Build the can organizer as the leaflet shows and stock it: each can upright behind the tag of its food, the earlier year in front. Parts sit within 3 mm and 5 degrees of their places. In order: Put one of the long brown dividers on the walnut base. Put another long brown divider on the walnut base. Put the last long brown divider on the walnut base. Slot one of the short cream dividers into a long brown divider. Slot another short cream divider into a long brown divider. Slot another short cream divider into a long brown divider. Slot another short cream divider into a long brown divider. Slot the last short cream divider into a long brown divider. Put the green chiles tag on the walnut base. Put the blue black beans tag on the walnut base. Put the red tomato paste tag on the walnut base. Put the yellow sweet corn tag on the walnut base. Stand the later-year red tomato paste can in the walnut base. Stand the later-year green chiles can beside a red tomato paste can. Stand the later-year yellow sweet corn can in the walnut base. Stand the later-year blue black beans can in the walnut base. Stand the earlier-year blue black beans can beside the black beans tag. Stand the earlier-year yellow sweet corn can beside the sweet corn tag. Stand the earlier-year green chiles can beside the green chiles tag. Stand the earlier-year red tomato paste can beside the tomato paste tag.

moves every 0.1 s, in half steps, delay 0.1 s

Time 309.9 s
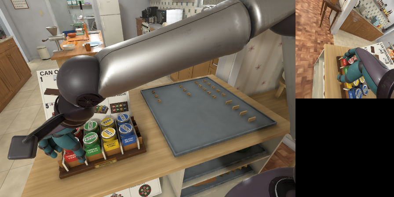C534 R447580302500600501404500529062t515508624i524585625m506585626r490540566l479539560e560507313

hold
hold
hold
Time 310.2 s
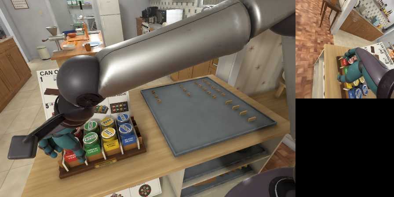C534 R447580302500600501404500529062t515508624i524585625m506585626r490540566l479539560e559507313

done
